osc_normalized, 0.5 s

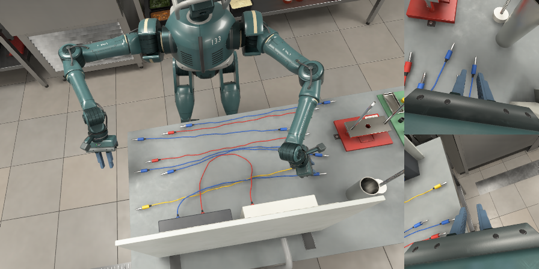R 552 -393 122, 57 -1 -82, 0 -100 1, 24. L 582 410 65, -1 57 -82, 100 0 -2, 24. Base. Camera 952 47 1125, -45 -5 -89, 2 100 -7

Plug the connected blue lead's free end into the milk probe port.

[0.000, 0.000, 0.000, 0.000, 0.000, 0.000, 0.56, 0.032, 0.027, -0.016, 0.009, -0.007, 0.050, 0.56, 0.000, 0.000, 0.000]
